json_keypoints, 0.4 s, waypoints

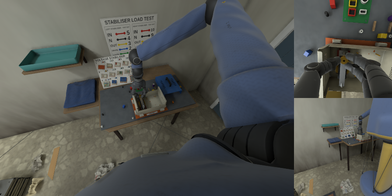R 664 -126 899, -1 0 -100, 1 -100 0, 10, tips 0 -17 176, 15 16 177, -15 14 177. Base. Head -17 53. Camera 129 -27 1572, 58 -18 -80, -30 -96 0
{"arm": {"points": [665.0, -126.2, 1019.0, 663.5, -111.1, 899.0, 663.8, -141.4, 899.0], "thumb": [0.0, -17.5, 175.9], "index": [15.2, 16.3, 177.4], "middle": [-15.2, 14.4, 177.0]}, "base": [0.0, 0.0, 0.000], "head": [-0.300, 0.918]}

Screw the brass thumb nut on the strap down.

{"arm": {"points": [666.9, -127.9, 1019.6, 673.6, -120.3, 899.6, 659.5, -134.4, 899.6], "thumb": [0.0, 2.6, 166.6], "index": [15.2, 1.9, 172.0], "middle": [-15.2, 1.5, 171.9]}}
